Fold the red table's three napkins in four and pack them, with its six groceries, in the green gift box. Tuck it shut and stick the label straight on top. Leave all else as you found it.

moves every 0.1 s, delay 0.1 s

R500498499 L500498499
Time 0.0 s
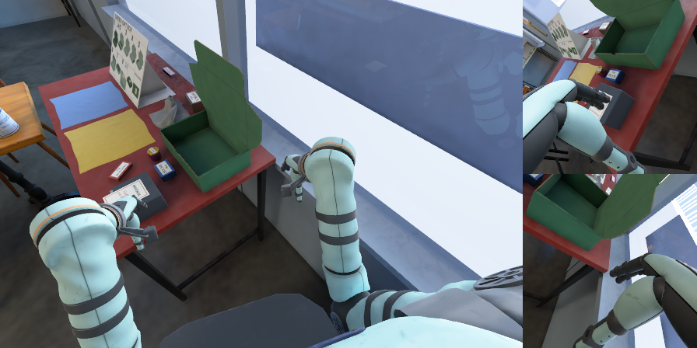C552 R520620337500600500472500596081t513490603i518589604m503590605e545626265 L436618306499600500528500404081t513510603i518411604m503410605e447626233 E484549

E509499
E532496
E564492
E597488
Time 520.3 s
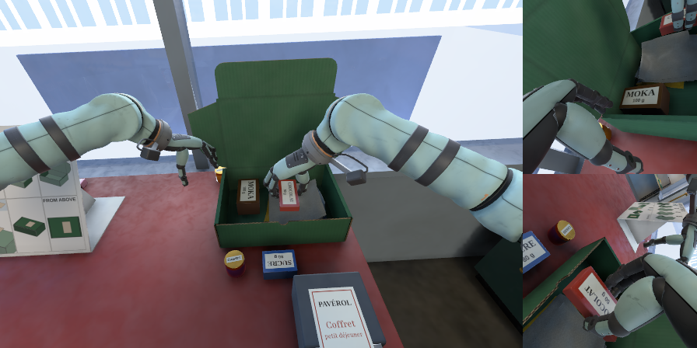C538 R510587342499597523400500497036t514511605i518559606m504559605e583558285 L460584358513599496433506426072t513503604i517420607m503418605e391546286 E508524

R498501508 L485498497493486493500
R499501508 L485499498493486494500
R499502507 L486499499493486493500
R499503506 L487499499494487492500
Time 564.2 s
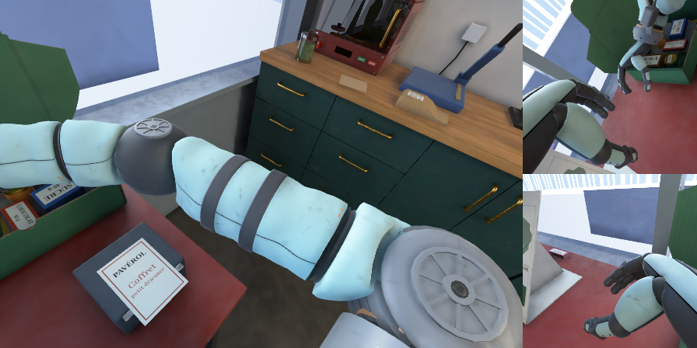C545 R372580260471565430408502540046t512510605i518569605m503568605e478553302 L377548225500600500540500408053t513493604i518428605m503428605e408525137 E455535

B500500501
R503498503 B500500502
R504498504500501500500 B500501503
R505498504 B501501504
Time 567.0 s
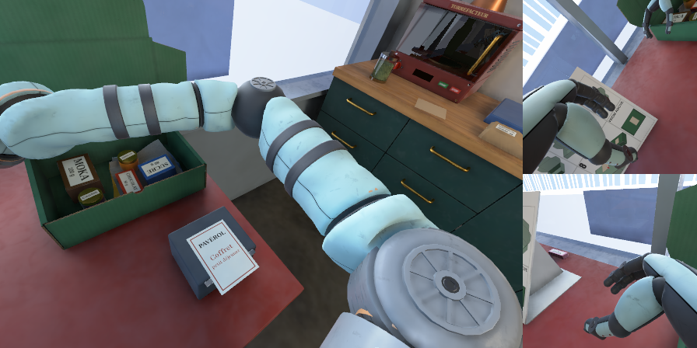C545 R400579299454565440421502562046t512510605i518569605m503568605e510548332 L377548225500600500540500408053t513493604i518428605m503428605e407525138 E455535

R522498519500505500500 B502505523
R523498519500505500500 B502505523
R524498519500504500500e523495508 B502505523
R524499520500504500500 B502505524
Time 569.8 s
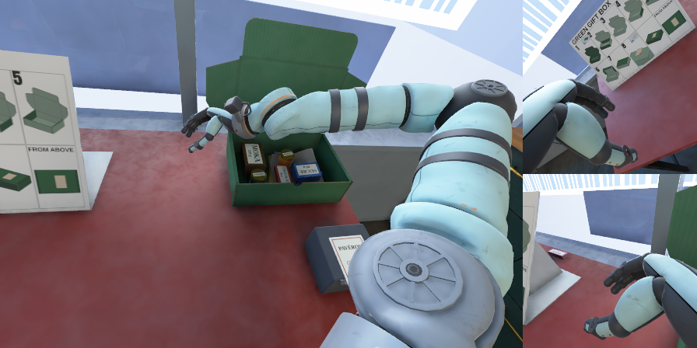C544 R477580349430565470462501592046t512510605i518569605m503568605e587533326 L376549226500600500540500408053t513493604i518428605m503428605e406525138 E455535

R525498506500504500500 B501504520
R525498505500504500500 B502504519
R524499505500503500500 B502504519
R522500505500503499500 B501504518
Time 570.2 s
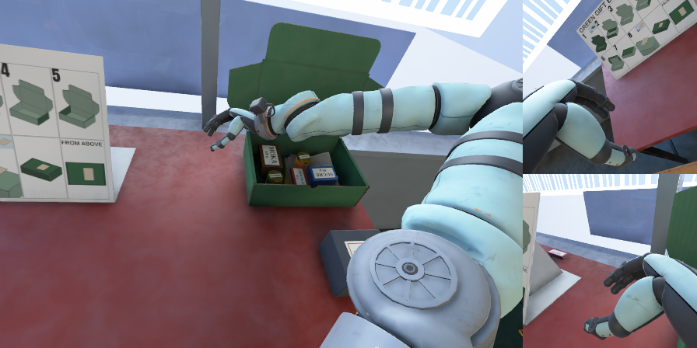C544 R488580352429565475467501595046t512510605i518569605m503568605e593528319 L376549226500600500540500408053t513493604i518428605m503428605e406525138 E455535

R521499504500504500500 B501504517
R521498503500503500500 B502504517
R521498502500503500500 B502504516
R520500502500503500500 B501503515
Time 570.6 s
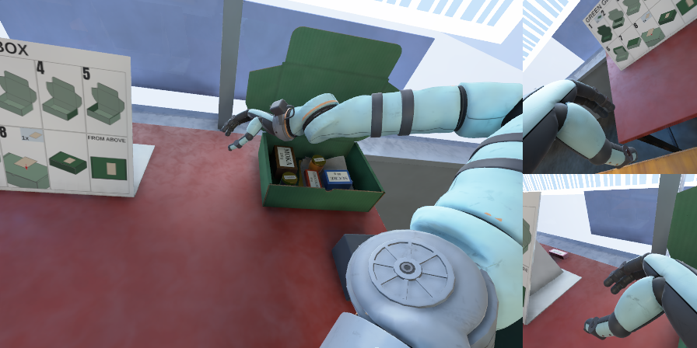C544 R497580354428565478472501596046t512510605i518569605m503568605e598524312 L376549226500600500540500408053t513493604i518428605m503428605e406525138 E455535

R518500502500503500500 B501503514
R518499502500503500500 B501503514
R517498502500502500500 B501503513
R515498501500502500500 B501503512
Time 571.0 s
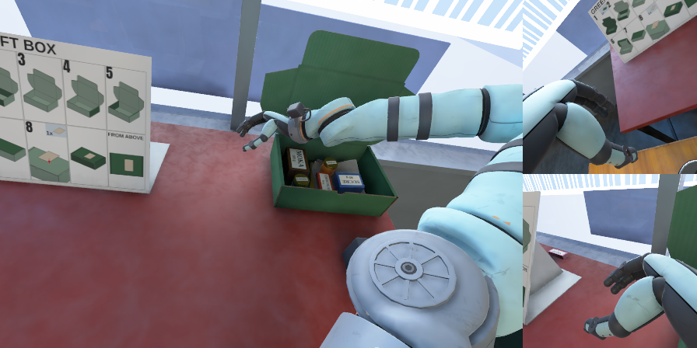C544 R505580355427565481477501597046t512510605i518569605m503568605e600521307 L376549226500600500540500408053t513493604i518428605m503428605e406525138 E455535

R514499501500503500500 B501502511
R513499501 B501502510
R513499501500502500500 B501502509
R511499500 B501502509
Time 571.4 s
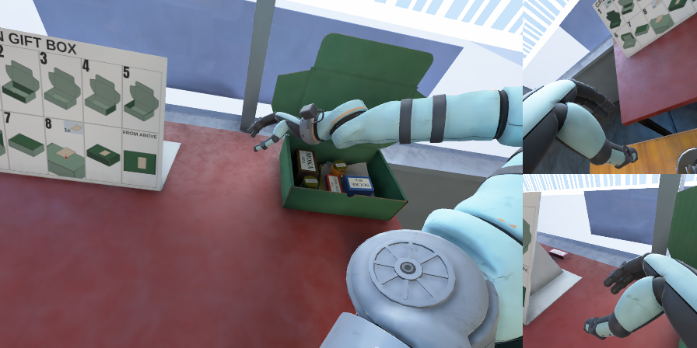C544 R511580356426565484480501598046t512510605i518569605m503568605e602519303 L376549226500600500540500408053t513493604i518428605m503428605e406525138 E455535

R510499500500501499500 B501502508
R509499500500501499500 B501502507
R507499500500501500500 B500501505
R507498500 B500501504
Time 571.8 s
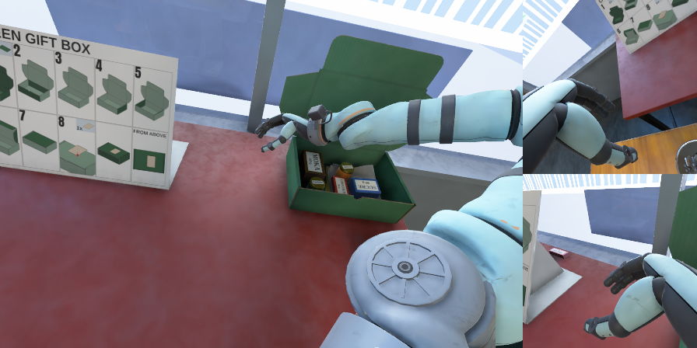C544 R515580357426566485482502598046t512510605i518569605m503568605e603517300 L376549226500600500540500408053t513493604i518428605m503428605e407525138 E455535

R507498500500501500500 B500501504
R504499499 B500501503
R502499499 B500500502
hold
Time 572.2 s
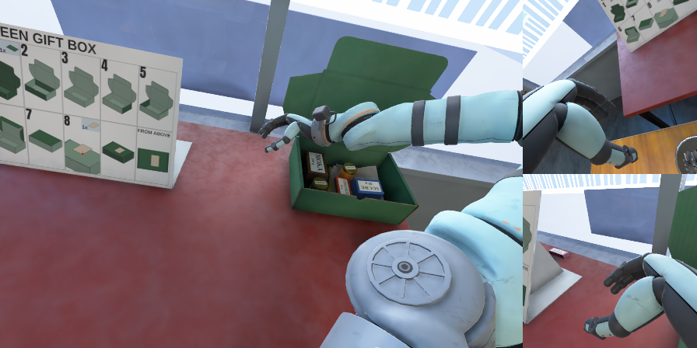C544 R517580357426566486483502598046t512510605i518569605m503568605e603516299 L376549226500600500540500408053t513493604i518428605m503428605e406525137 E455535

hold
hold
hold
hold
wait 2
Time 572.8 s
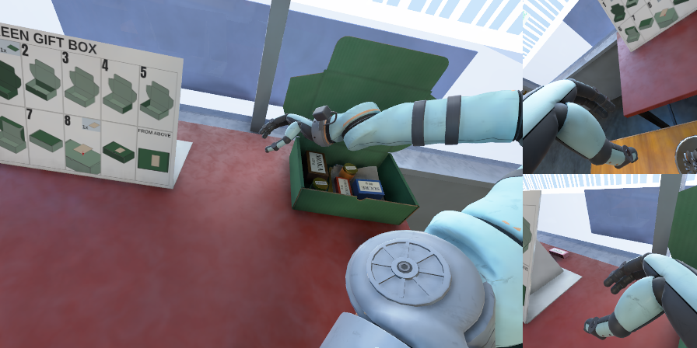C544 R517580357426566486483502598046t512510605i518569605m503568605e602516298 L376549226500600500540500408053t513493604i518428605m503428605e406525137 E455535

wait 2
R497500503
R492501508
R486503512
R483505516
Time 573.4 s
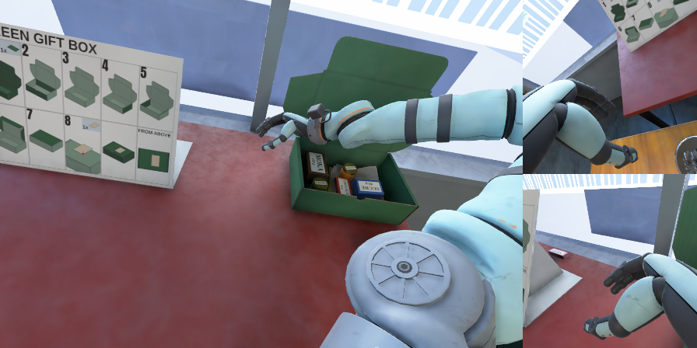C544 R514581360426566486483502598046t512510605i518569605m503568605e602517301 L376549226500600500540500408053t513493604i518428605m503428605e406525137 E455535

R481505518
R482505518
R482504517
R482504517
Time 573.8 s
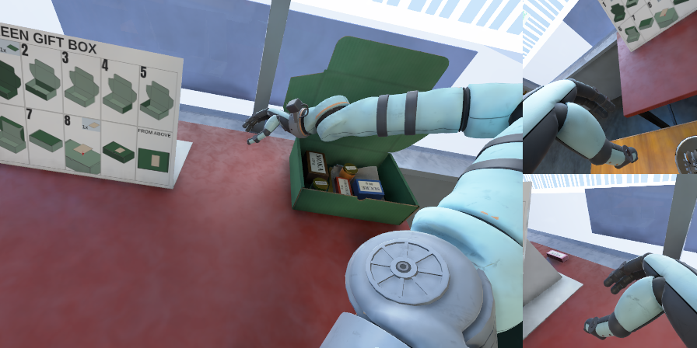C544 R506584367426566485482502598046t512510605i518569605m503568605e598523311 L376549226500600500540500408053t513493604i518428605m503428605e407525137 E455535

R482504518
R482504518
R482504518
R482503519
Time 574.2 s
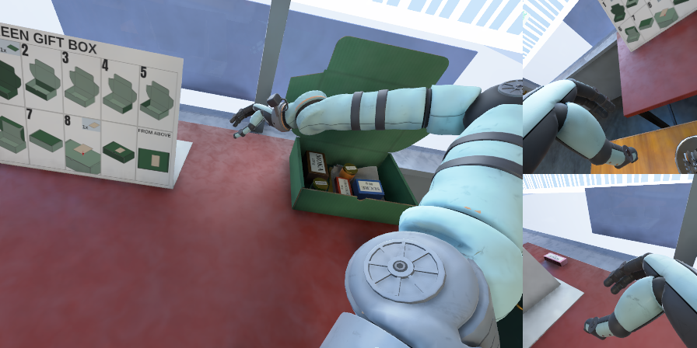C544 R498587375426566485482502598046t512510605i518569605m503568605e592529320 L376549226500600500540500408053t513493604i518428605m503428605e407525137 E455535

R482503519
R482504517
R485503513
R490501510
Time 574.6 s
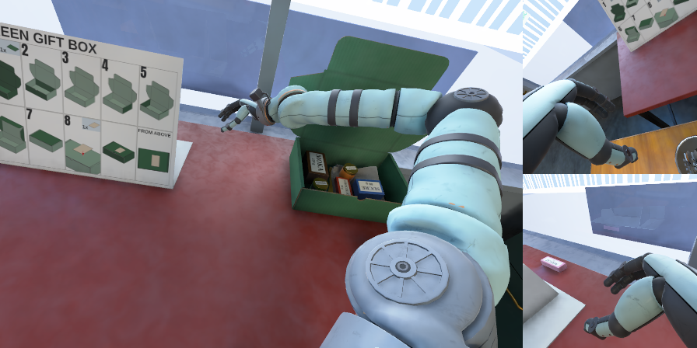C544 R490589382426566485482502598046t512510605i518569605m503568605e586536327 L376549226500600500540500408053t513493604i518428605m503428605e407525137 E455535

R496500505
hold
hold
hold
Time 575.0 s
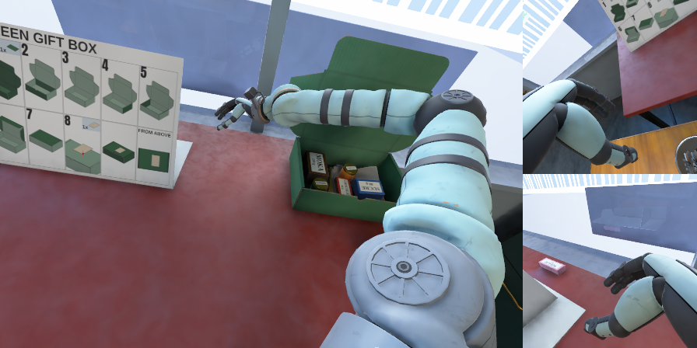C544 R487590385426566486483502598046t512510605i518569605m503568605e583539330 L376549226500600500540500408053t513493604i518428605m503428605e407525137 E455535

hold
hold
R500498499
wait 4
Re502510501
Re503515501
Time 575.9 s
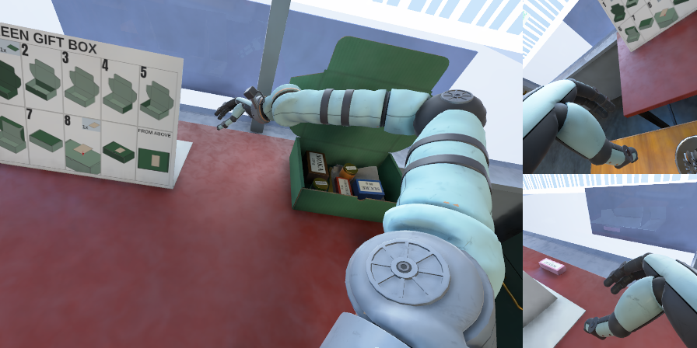C544 R487590385426566486483502598046t512510605i518569605m503568605e583539330 L376549226500600500540500408053t513493604i518428605m503428605e407525137 E455535

Re503516501
Re504518501
Re503520500
R500499498e503523500
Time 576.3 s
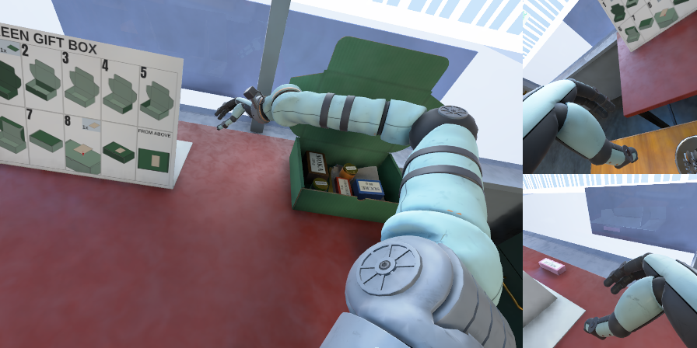C544 R487590385426566486483502598046t512510605i518569605m503568605e585545329 L376549226500600500540500408053t513493604i518428605m503428605e407525137 E455535

Re502526500
Re502530499
Re500531499
hold
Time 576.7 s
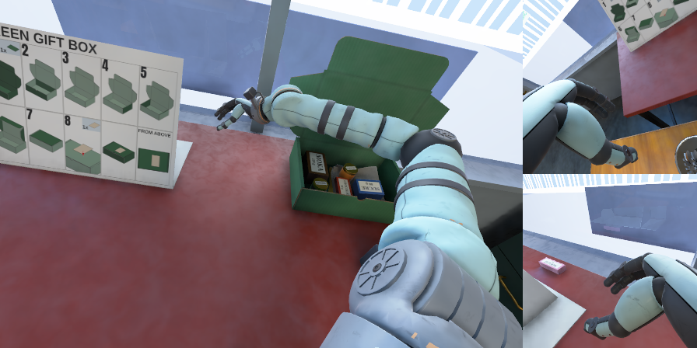C544 R487590385426566486483502598046t512510605i518569605m503568605e587556329 L376549226500600500540500408053t513493604i518428605m503428605e407525137 E455535

hold
R500497499
hold
hold
R503499500 B500500501
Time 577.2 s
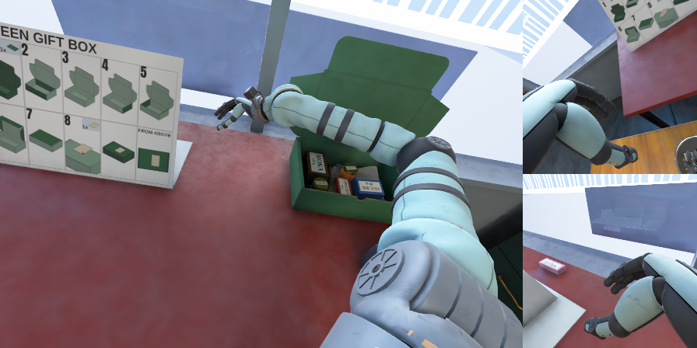C544 R487590385426566486483502598046t512510605i518569605m503568605e587559328 L376549226500600500540500408053t513493604i518428605m503428605e407525137 E455535

R509499501500501500500 B501501505
R517498501500502500500 B502502510
R521498501500503500500 B502502514
R524498501501503500500 B503503517
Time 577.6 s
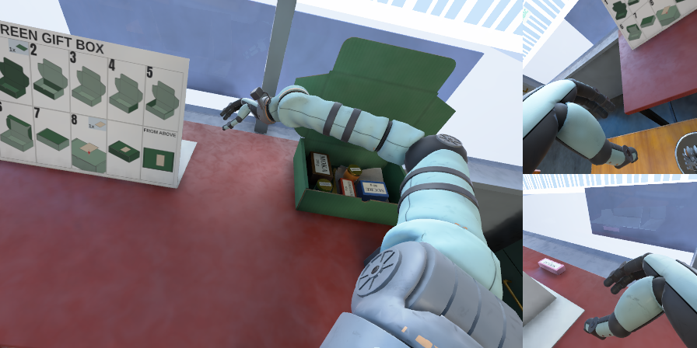C545 R492590386426566487485502599046t512510605i518569605m503568605e590557327 L376549226500600500540500408053t513493604i518428605m503428605e406525137 E455535

R526498501500503500500e513483491 B503503518
R524499500500503500500e510484491 B503503517
R520499500500503500500 Le498500502 B502502514
R514498499 B502501509
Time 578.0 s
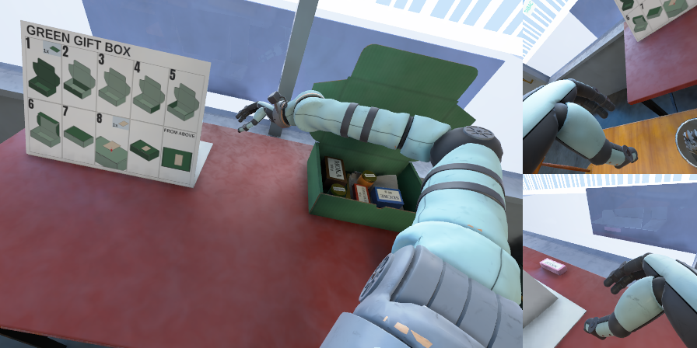C544 R502591387425565491489501599046t512510605i518569605m503568605e595549323 L376549226500600500540500408053t513493604i518428605m503428605e406525138 E455535

R506499499
hold
hold
hold
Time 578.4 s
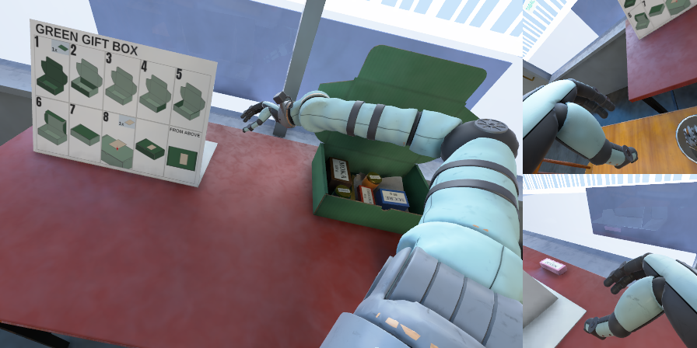C544 R505590387425565491490502600046t512510605i518569605m503568605e596545321 L376549226500600500540500408053t513493604i518428605m503428605e407525137 E455535

hold
hold
hold
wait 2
B506505500
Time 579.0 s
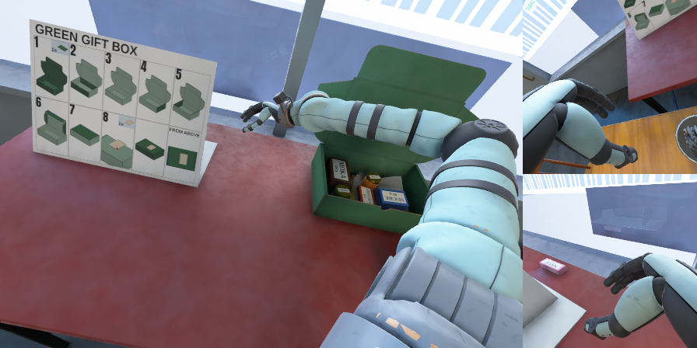C544 R505590387425565491490502600046t512510605i518569605m503568605e596545322 L376549226500600500540500408053t513493604i518428605m503428605e406525137 E455535

B518515500
B529524500
B536529500
B536529501
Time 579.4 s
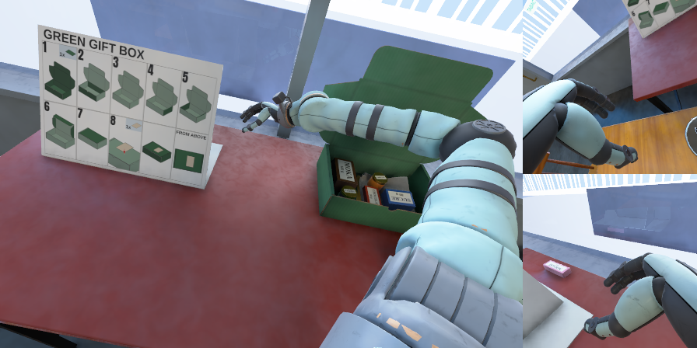C544 R503591387424565491490502599046t512510605i518569605m503568605e592545322 L375548226499600500540500408053t513493604i518428605m503428605e403525138 E455535

B529524501
B517515500
hold
hold
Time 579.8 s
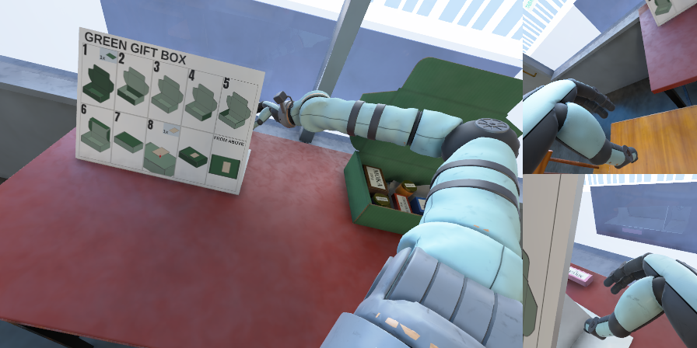C544 R506590387425566491490502600046t512510605i518569605m503568605e598544321 L377550226501600500540499408053t513493604i518428605m503428605e409525136 E455535

hold
hold
hold
hold
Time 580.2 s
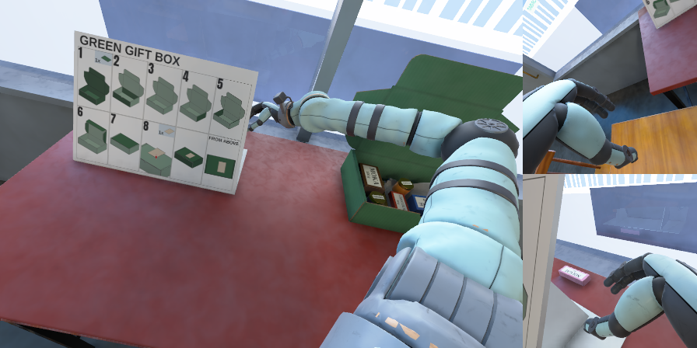C544 R504591387425565491490502600046t512510605i518569605m503568605e594545322 L376548226499600500540500408053t513493604i518428605m503428605e405525137 E455535

hold
hold
hold
hold
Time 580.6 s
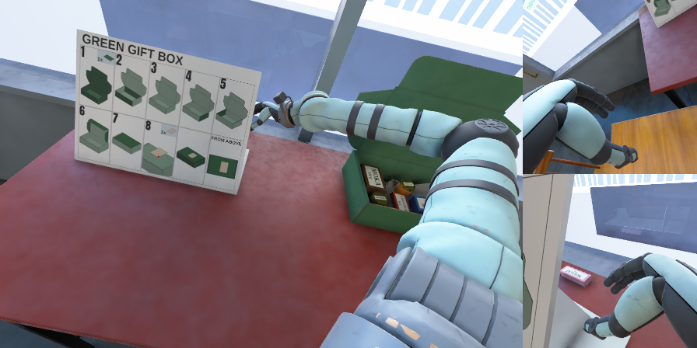C544 R505590387425565491490502600046t512510605i518569605m503568605e596545322 L376549226500600500540500408053t513493604i518428605m503428605e407525137 E455535

R501500504
R501502510
R500503517500499501500
R499505521
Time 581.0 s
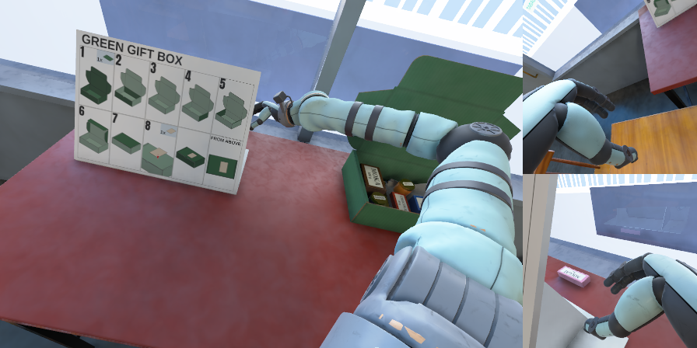C544 R505591390425565491490502600046t512510605i518569605m503568605e595548322 L376549226500600500540500408053t513493604i518428605m503428605e407525137 E455535

R497506521500499501500
R496506520
R495506519501499500500
R493505518501498501500
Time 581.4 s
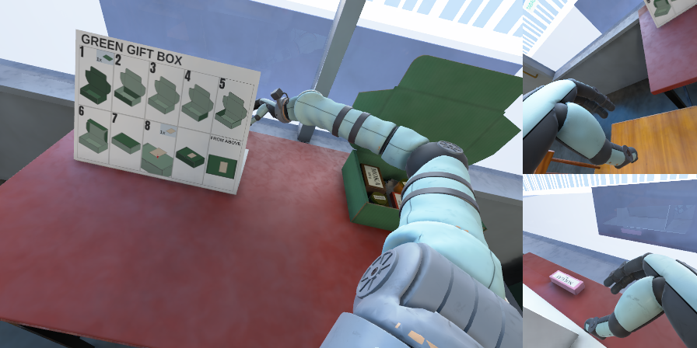C544 R503594398424564489488502599046t512510605i518569605m503568605e590561326 L376549226500600500540500408053t513493604i518428605m503428605e406525137 E455535

R491505517
R489506517500499501500
R486506516
R484506514500499500500
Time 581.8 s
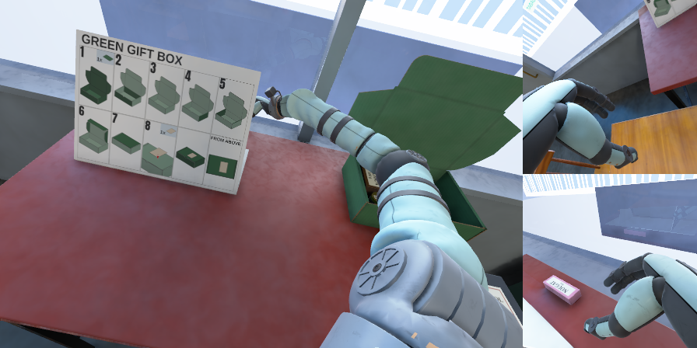C544 R499597407424563487485502599046t512510605i518569605m503568605e581570330 L376549226500600500540500408053t513493604i518428605m503428605e407525137 E455535

R486504511
R490502507501500501500
R495500503501500501500
hold
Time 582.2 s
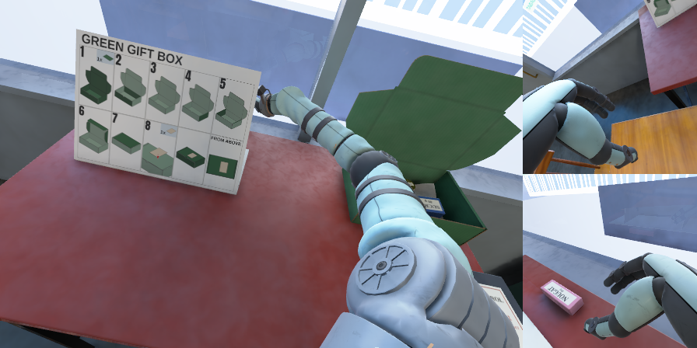C544 R493600412424563486484502599046t512510605i518569605m503568605e571575333 L376549226500600500540500408053t513493604i518428605m503428605e407525137 E455535

hold
hold
R498499500t500497500i500502500m500503500
R495501500i500503500
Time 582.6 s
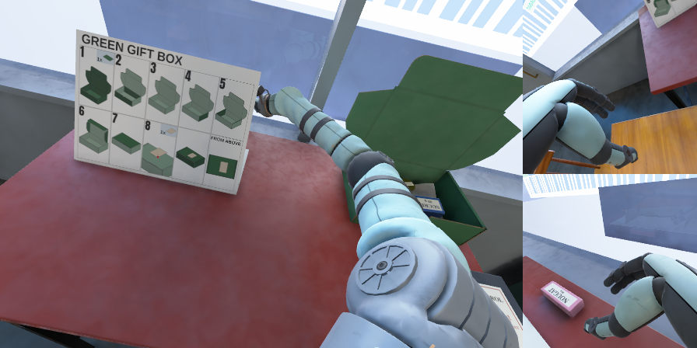C544 R492600413423563486484502599046t512510605i518569605m503569605e570575333 L376549226500600500540500408053t513493604i518428605m503428605e407525137 E455535

R491504501500501499500
R488505501
R487505501500500499500
R487505502500500499500
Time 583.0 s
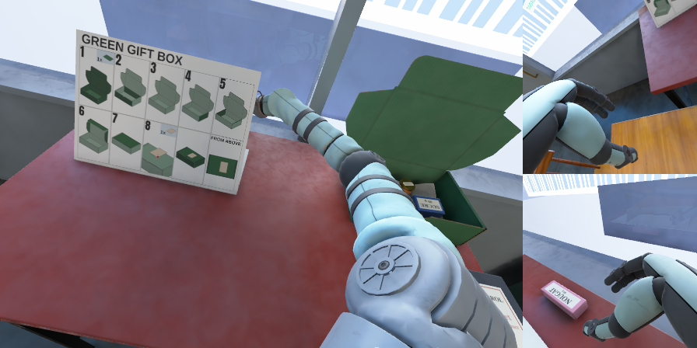C544 R488603414424564487484502599051t512508605i518571605m503571605e567576334 L376549226500600500540500408053t513493604i518428605m503428605e407525137 E455535

R487506502501501499500
R487505502501501499500
R487505501500501499500
R488505501
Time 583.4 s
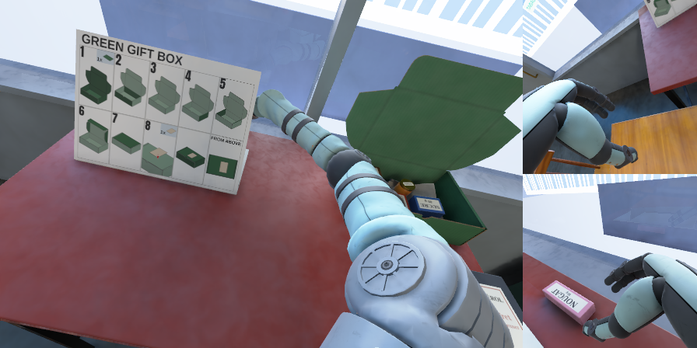C544 R482606415425565487485502599052t512508605i518572605m503571605e560577335 L376549226500600500540500408053t513493604i518428605m503428605e407525137 E455535

R490504501500500499500
R493503500
hold
hold
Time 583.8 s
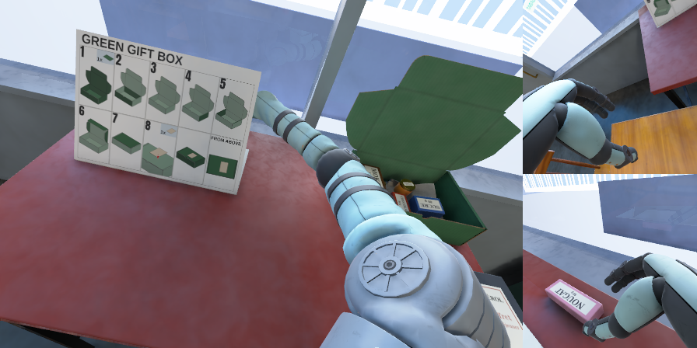C544 R478609416426566487485502599052t512508605i518572605m503571605e555578336 L376549226500600500540500408053t513493604i518428605m503428605e407525137 E455535

R501498499
hold
R500498499
R497499499501501499500
R494500499
R491502499
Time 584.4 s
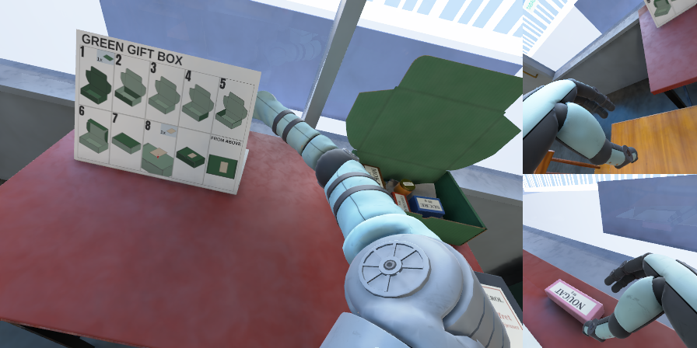C544 R477609416426566488486502599052t512508605i518572605m503571605e554578336 L376549226500600500540500408053t513493604i518428605m503428605e407525137 E455535

R489504499500501499500
R489504499
R490503500501501499500
R491504499
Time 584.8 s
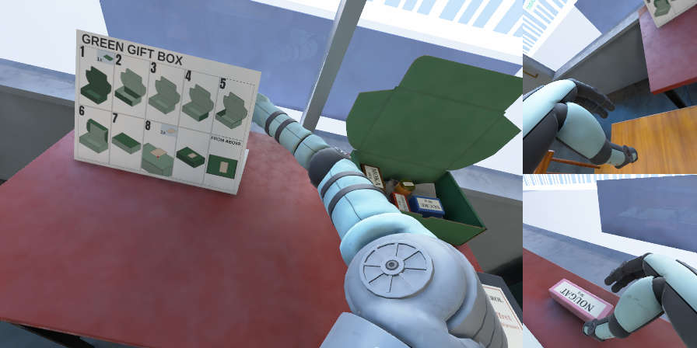C544 R473611416427567489487502599052t512508605i518572605m503571605e550579336 L376549226500600500540500408053t513493604i518428605m503428605e407525137 E455535

R494504499500500499500
R495504499500500499500
R496504499
R497503498
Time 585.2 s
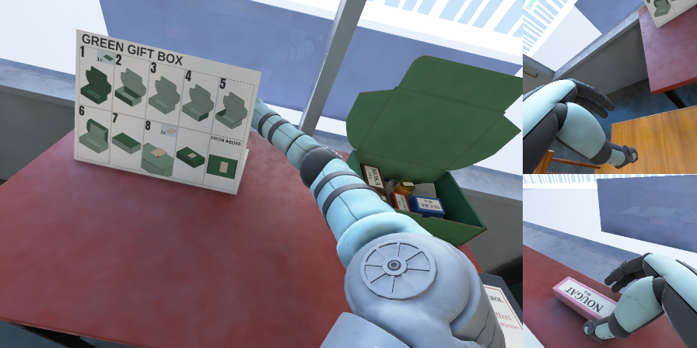C544 R469614416428568490487502599052t512508605i518572605m503571605e546579336 L376549226500600500540500408053t513493604i518428605m503428605e407525137 E455535

R499502498
R500500499
hold
hold
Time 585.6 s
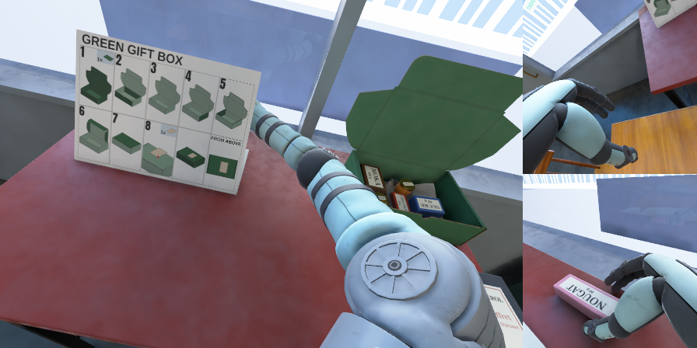C544 R468615416428568490487501599051t512508605i518572605m504571605e544580336 L376549226500600500540500408053t513493604i518428605m503428605e407525137 E455535

Rt500503500i500498500m500497500
Rt500505500i500495500m500495500
hold
Rt500504500i500495500m499495500
Rt500504500i500495500m499495500
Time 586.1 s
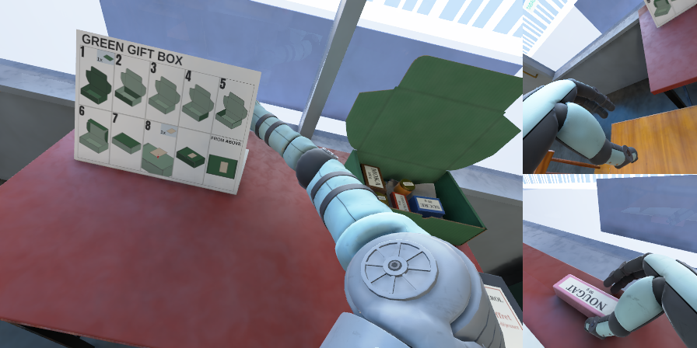C544 R468615416428568490488501599044t512512605i518567605m504568605e544580336 L376549226500600500540500408053t513493604i518428605m503428605e407525137 E455535

Rt500504500i500495500m499495500
Rt500504500i500495500m500495500
Rt500504500i500494500m500495500
Rt500504500i500494500m500495500
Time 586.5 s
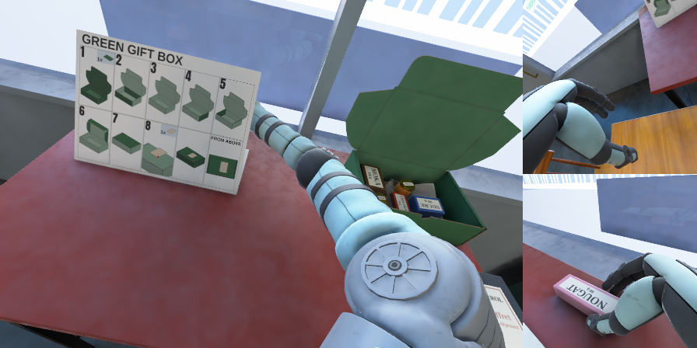C544 R468615416428568490487501599035t512515605i518562606m504564605e544580336 L376549226500600500540500408053t513493604i518428605m503428605e407525137 E455535

Rt500505500i500494500m500495500
Rt500500499i500499500m500495500
Rt500499500m500495500
Rm499495500
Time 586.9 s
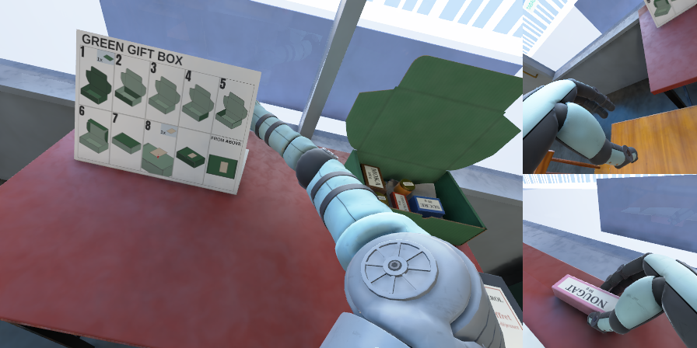C544 R468615416428568490487501599029t512517605i518559606m504559605e544580336 L376549226500600500540500408053t513493604i518428605m503428605e407525137 E455535

Rm499495500
Rm499495500
Rt501504499i500497499m500499499
Rt501509499i500495499m500499499
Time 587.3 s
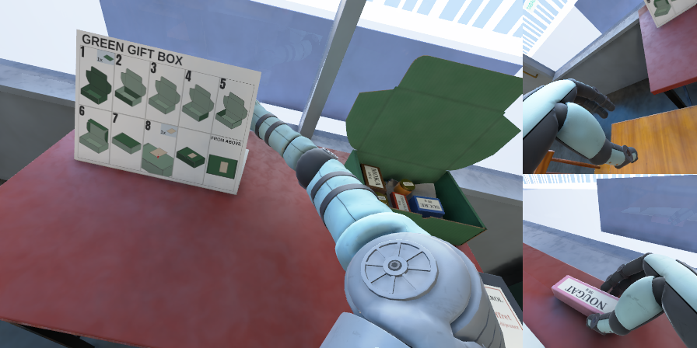C544 R468615416428568490487501599030t512515605i518559606m503556606e544580336 L376549226500600500540500408053t513493604i518428605m503428605e407525137 E455535

Rt501513497i499492498m500498498
Rt501511498m500497499
hold
Rm500496499
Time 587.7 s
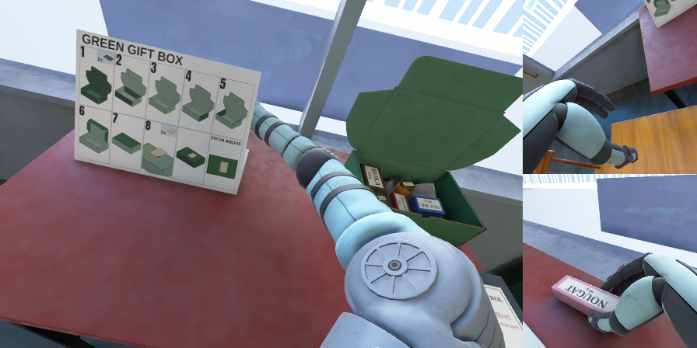C544 R468615416428568490487501599026t513518604i517557605m504556605e544580336 L376549226500600500540500408053t513493604i518428605m503428605e407525137 E455535

Rt500509498
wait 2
R501498499
R502496499
R503494499t500508499i500495499m500497499
R504492499t501507499m500498499
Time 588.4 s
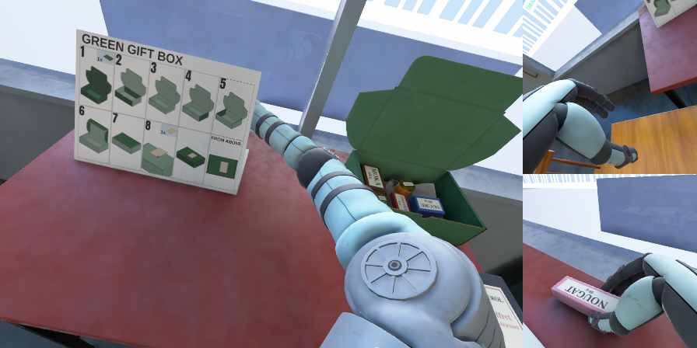C544 R468615416428568490487501599026t512518604i517557605m503556605e545580336 L376549226500600500540500408053t513493604i518428605m503428605e407525137 E455535

R505491499
R507491499
R509491498
R510491498500499501500
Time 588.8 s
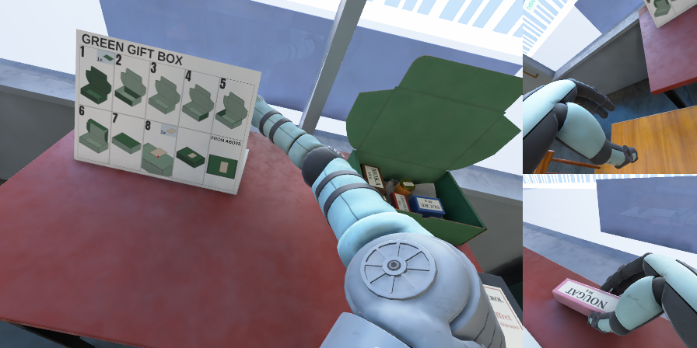C544 R471612416428568490487501599026t512517604i518557605m503556605e547578337 L376549225500600500540500408053t513493604i518428605m503428605e407525137 E455535

R513491498
R514491498500499501500
R513492498t501509499m500497500
R510494498i500494499
